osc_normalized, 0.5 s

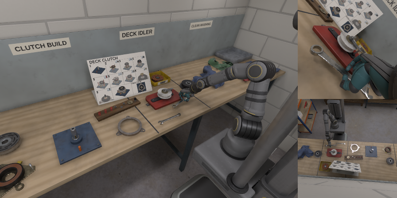R 487 -21 43, 0 0 -100, 100 9 0, 7, tips 13 24 91, 15 50 93, 5 37 53. Base. Camera -122 710 735, 65 -46 -61, -55 -83 5

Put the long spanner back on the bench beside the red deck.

[-0.007, 0.001, -0.069, 0.001, 0.000, -0.041, 1.00, 0.000, 0.000, 0.000, 0.000, 0.000, 0.000, 0.000, 0.000, 0.000, 0.000, 0.000, 0.000]
